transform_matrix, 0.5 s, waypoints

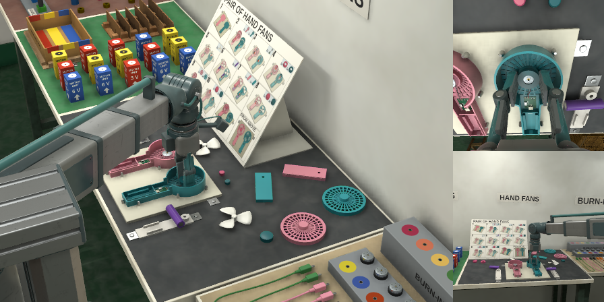R 466 -519 33, 0 0 -100, -100 -1 0, 31. Camera -844 -40 1084, 75 -33 -58, -41 -91 -1
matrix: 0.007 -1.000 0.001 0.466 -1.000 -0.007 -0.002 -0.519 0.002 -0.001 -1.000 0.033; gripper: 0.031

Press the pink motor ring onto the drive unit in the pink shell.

matrix: 0.007 -1.000 0.001 0.466 -1.000 -0.007 0.001 -0.519 -0.001 -0.001 -1.000 0.034; gripper: 0.046
